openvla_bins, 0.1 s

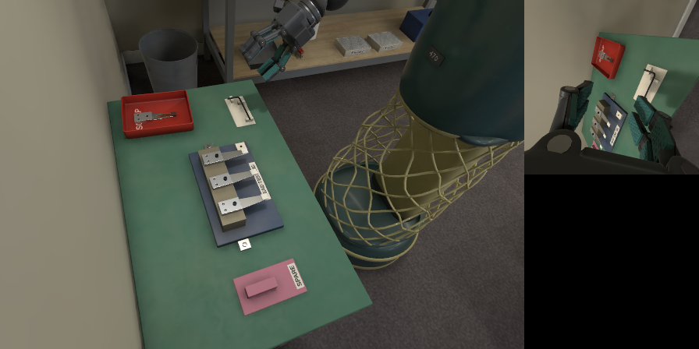R -11 -271 736, -74 64 22, 51 32 80, 70. Camera 605, 11 -57 -81

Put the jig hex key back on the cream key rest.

128 127 127 128 128 128 159
